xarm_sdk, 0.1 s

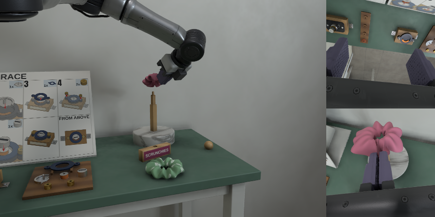R 492 -597 238, 73 33 -60, 41 -91 -1, 2. L 446 87 332, 0 0 -100, 0 -100 0, 94. Camera -355 -331 298, 94 -30 -18, -30 -95 -1
right.set_servo_cartesian([491.9, -596.7, 237.8, -179.1, -53.1, 23.2])
right.set_gripper_position(19)
left.set_servo_cartesian([445.9, 87.1, 332.4, -180.0, 0.0, 0.0])
left.set_gripper_position(850)

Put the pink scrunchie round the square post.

right.set_servo_cartesian([504.8, -592.5, 233.8, -179.9, -55.1, 24.5])
right.set_gripper_position(0)
left.set_servo_cartesian([445.7, 87.2, 332.3, -180.0, 0.0, 0.0])
